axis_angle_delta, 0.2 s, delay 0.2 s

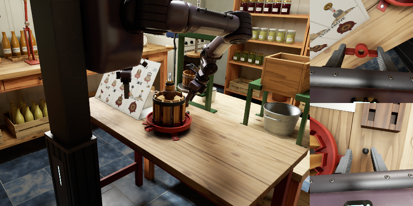R 520 -41 86, -7 44 -90, 99 15 0, 38. L 275 146 136, 0 0 -100, -69 -72 0, 63. Base. Camera -487 -757 564, 67 64 -38, 69 -73 1

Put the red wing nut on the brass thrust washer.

right position: 1.0 0.8 -3.7; rotation: 0.48 0.18 -0.86 3.3
left position: 2.4 -10.9 6.1; rotation: 0.00 0.02 1.00 22.5; gripper: 5.4
base: 0.0 0.0 0.0
